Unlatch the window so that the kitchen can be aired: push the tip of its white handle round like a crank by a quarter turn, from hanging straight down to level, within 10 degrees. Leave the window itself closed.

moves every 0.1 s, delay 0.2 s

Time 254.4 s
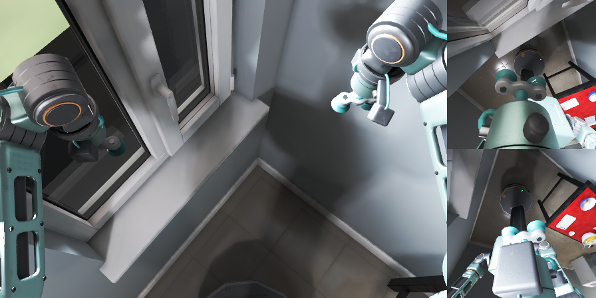C569 R557639325500600501600500507040e583615252 L448639305500600501600500507040e437614234

hold
R499501501
R493503502501498503500 L500500500
R482507503502494507500
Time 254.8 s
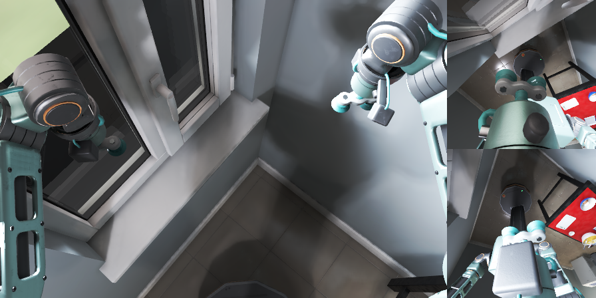C569 R557639326500600501600500507040e583615252 L448639305500600501600500507040e437614234

R470512505502491511500e499500500
R460516508504488514500e498500500
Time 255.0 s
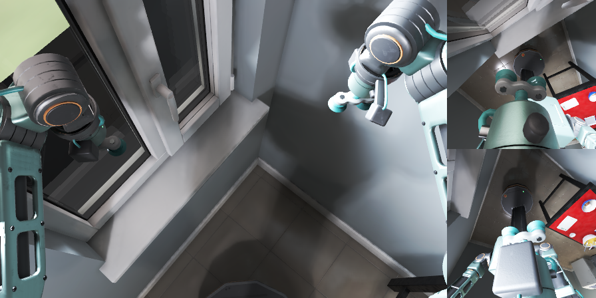C569 R553640326495600502599505511040e583615252 L448639305500600501600500507040e437614234

R451518509507486517500e498500501
R444519509510484519500e499500501
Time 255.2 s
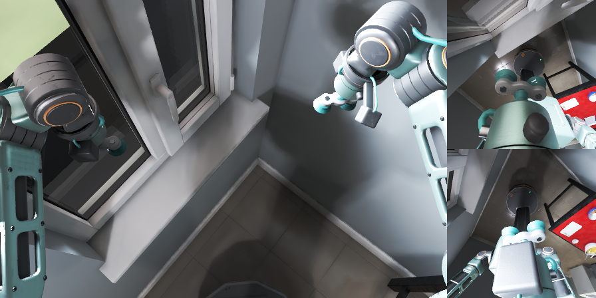C569 R547643327487599503598512517040e583615252 L448639305500600501600500507040e437614234

R440520508513483519500e499501501
R438520506517484518500e499501500
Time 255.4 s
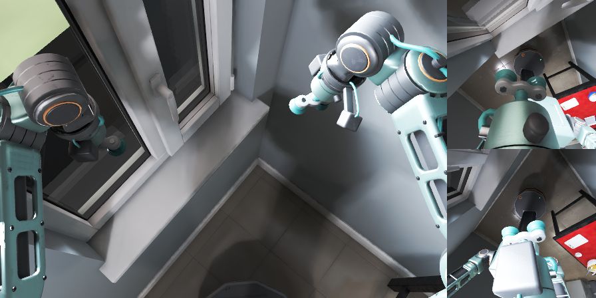C569 R532648330471595508591525533040e582615253 L448639305500600501600500507040e438614234

R440519504520485516500e499501500
R444518501524486513500e500500500
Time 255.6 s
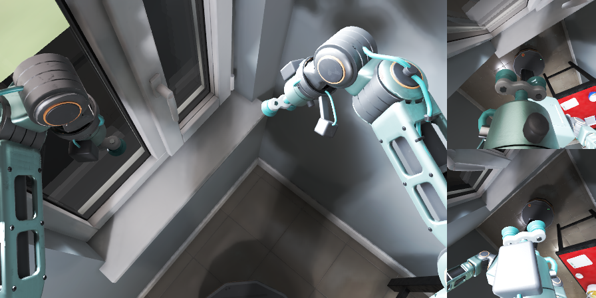C569 R519653332457589514582532547040e582616254 L448639305500600501600500507040e437614234

R449516499526487510500e501500500
R457514496528488506500e500500501
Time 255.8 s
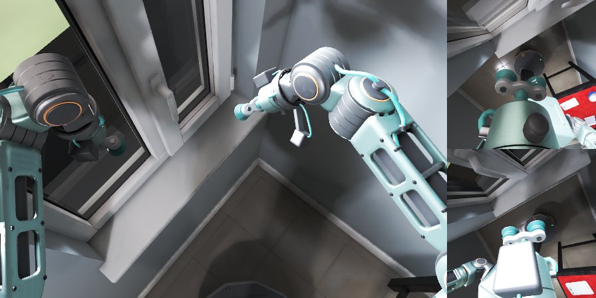C569 R507657333447581524573530561040e581616254 L448639305500600501600500507040e437614234

R465512494529490503500e501500500
R472509492528491500500e501500500
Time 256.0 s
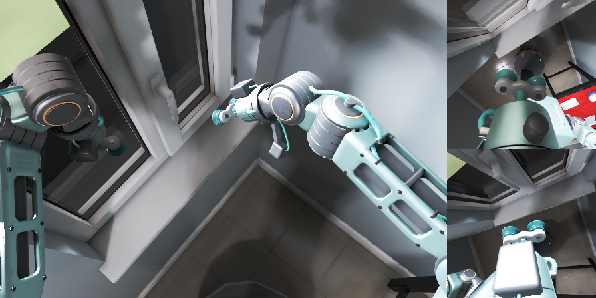C569 R497660332441573534566519572040e581616254 L448639305500600501600500507040e437614234

R478506490527492498500e500500500
R484503490524494497500e500500500
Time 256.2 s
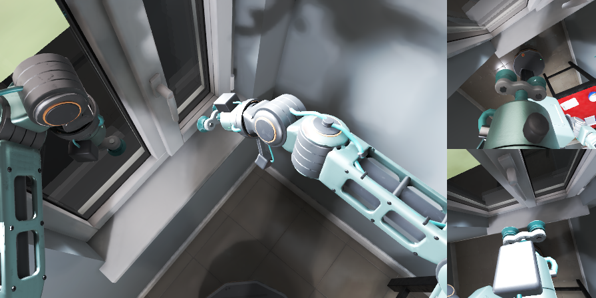C569 R491662330438565545561503579040e581616254 L448639305500600501600500507040e437614234

R488501491520496496500e500500501
R492500492515497496500e500500501
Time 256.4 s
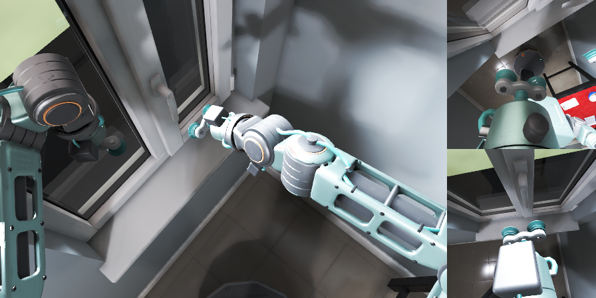C569 R487663329437559551558490581040e581616254 L448639305500600501600500507040e437614234

R495500494510498498500
R498500497505499499500
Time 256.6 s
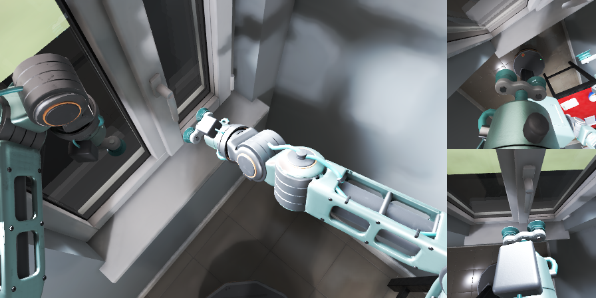C569 R485663326438552558554475580040e581616254 L448639305500600501600500507040e437614234

hold
hold
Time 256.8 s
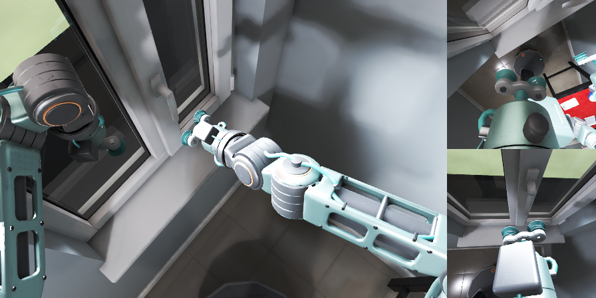C569 R484663326438550560553471579040e581616254 L448639305500600501600500507040e437614234

R497507501502500502500
R493516503504500504500
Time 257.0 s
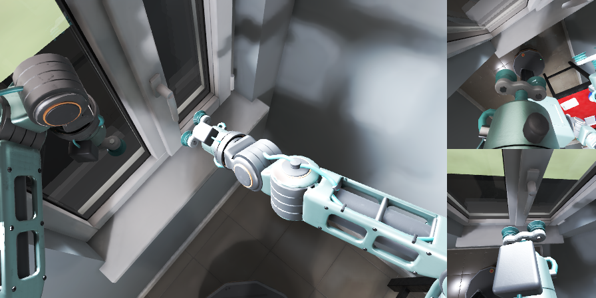C569 R484663326438550560553471579040e581616254 L448639305500600501600500507040e437614234

R487525504506500506500e492511518
R482533505508500508500e486516523
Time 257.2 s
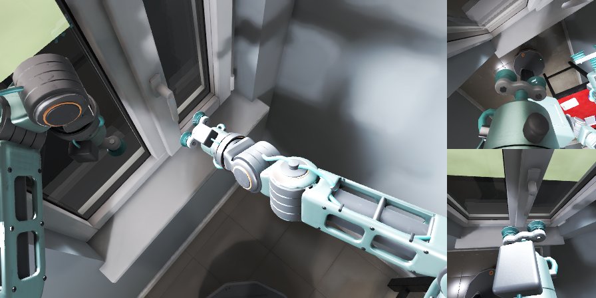C569 R483666326437547562554470578040e580617256 L448639305500600501600500507040e437614234

R478538508509500510500
R475540510510500511500
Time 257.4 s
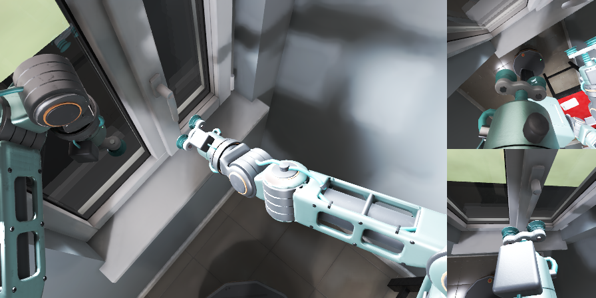C569 R479673327434539564556468577040e577620261 L448639305500600501600500507040e437614234

R473539510510500511500
R473535511510500510500
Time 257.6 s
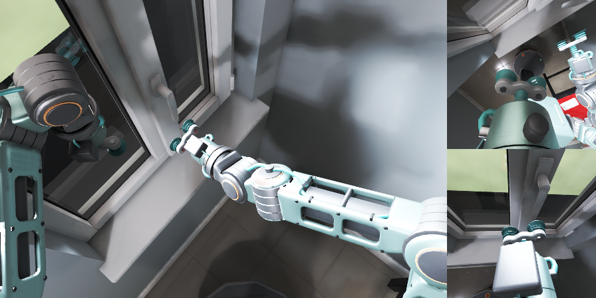C569 R475680329432532566558467575040e574623264 L448639305500600501600500507040e437614234

R476527512508500508500
R479521511506500506500
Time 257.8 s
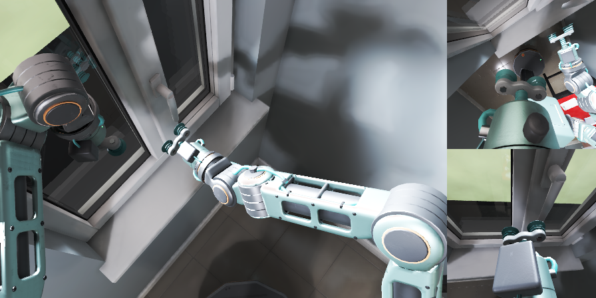C569 R467690332429519568561466572040e564633273 L448639305500600501600500507040e437614234

R483514510503500504500
R487509510
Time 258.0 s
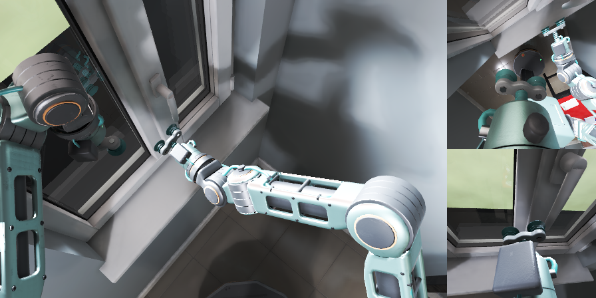C569 R464694334429514569562466571040e561636275 L448639305500600501600500507040e437614234

R493505512
R499503513
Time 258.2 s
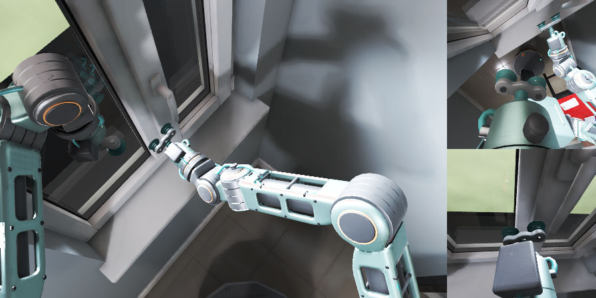C569 R460697337429511569563466570040e557640278 L448639305500600501600500507040e437614234

R505501513
R510500513
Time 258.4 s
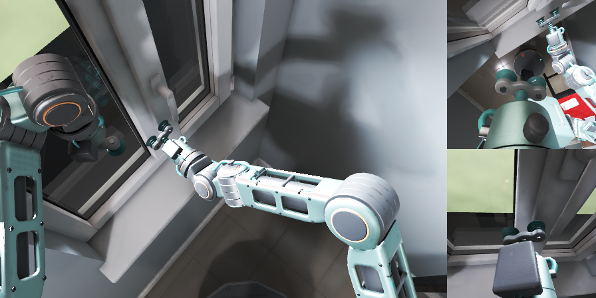C569 R459698339429511569563466570040e555643279 L448639305500600501600500507040e437614234

R514500514
R517499516
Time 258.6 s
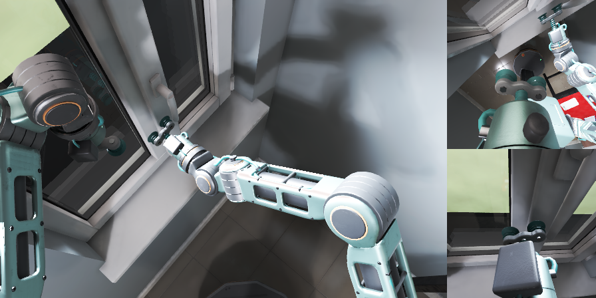C569 R460698343428511569563466570040e556644280 L448639305500600501600500507040e437614234

R522497522
R526495529
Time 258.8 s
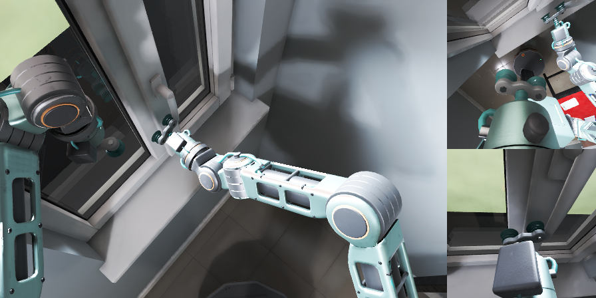C569 R462698343428511568562466571040e557644281 L447639304500600501600500507040e437614234

R529491533
R529487533
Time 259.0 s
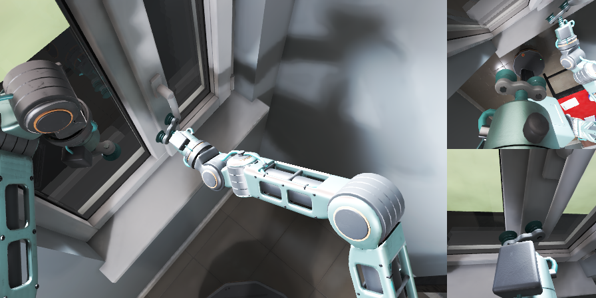C569 R464698346428512569562466571040e559644281 L446639303501600502600499507040e437614234

R526483529
R523480526
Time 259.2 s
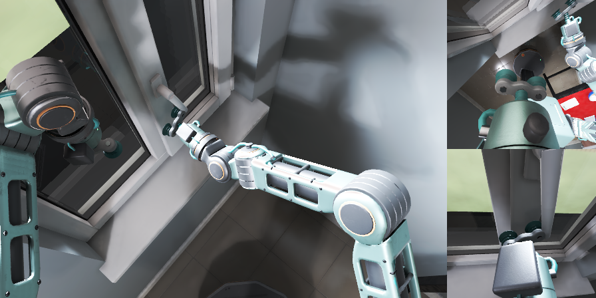C569 R469696351428511569563467570040e562643282 L447639305500600501600500507040e437614235

R521477524
R519474523
